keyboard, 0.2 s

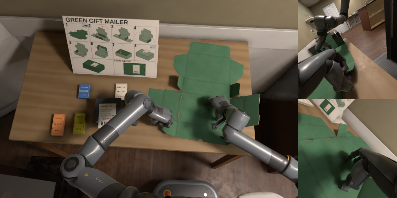R 285 1195 382, -1 100 0, -26 -1 97, 44, tips 17 5 124, 27 88 125, 6 44 75, -13 40 66. L 50 1179 303, 11 97 -20, -98 14 13, 1, tips 17 -20 108, 23 -32 83, 6 -44 75, -13 -40 67. Base. Camera 1213, -1 94 35, 100 2 0

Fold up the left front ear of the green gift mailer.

R> x15 L> d3 f13 k1 q1 l7 x1
